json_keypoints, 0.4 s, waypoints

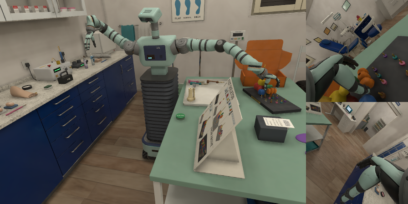R 392 -400 396, 0 0 -100, 100 0 0, 81, tips 13 -10 103, 18 89 104, 3 90 105. L 323 850 88, -8 20 -98, 30 -93 -21, 63, tips 13 -1 105, 18 -77 105, 3 -77 105. Base. Camera 1633 438 600, -86 -27 -44, -27 96 -8
{"right": {"points": [391.9, -400.2, 516.5, 341.5, -399.9, 396.5, 442.1, -399.9, 396.5], "thumb": [12.6, -10.4, 103.3], "index": [17.8, 89.0, 104.3], "middle": [3.4, 89.6, 105.3]}, "left": {"points": [332.6, 826.7, 205.2, 335.9, 811.6, 79.2, 310.8, 889.0, 96.7], "thumb": [13.0, -1.5, 104.6], "index": [17.9, -77.2, 105.2], "middle": [3.0, -77.3, 105.1]}, "base": [0.0, 0.0, 0.000]}

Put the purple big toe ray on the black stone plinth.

{"right": {"points": [391.8, -400.7, 516.4, 341.5, -400.2, 396.4, 442.1, -400.2, 396.4], "thumb": [12.6, -10.3, 103.3]}, "left": {"points": [335.4, 819.5, 269.7, 336.8, 810.0, 145.0, 315.6, 875.6, 159.7], "thumb": [13.0, -9.5, 104.6], "index": [17.9, -68.2, 105.2], "middle": [3.0, -69.3, 105.1]}}
